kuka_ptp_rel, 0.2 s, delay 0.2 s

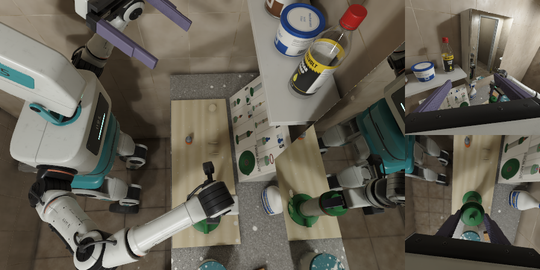R joints 123 30 -102 59 -68 109 -64, 540 -260 278, 0 0 -100, 100 5 0, 68. L joints 137 16 -47 76 75 -98 -129, 422 28 669, 85 -43 -32, -38 -90 19, 128. Torso joints 368. Base. Camera 497 -325 1048, 1 38 -93, 100 6 3

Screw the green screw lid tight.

R: PTP_REL {A1 -0.03, A2 -0.03, A3 0.00, A4 -0.06, A5 -0.01, A6 0.01, A7 -0.04}
R: GRIP(28.0)
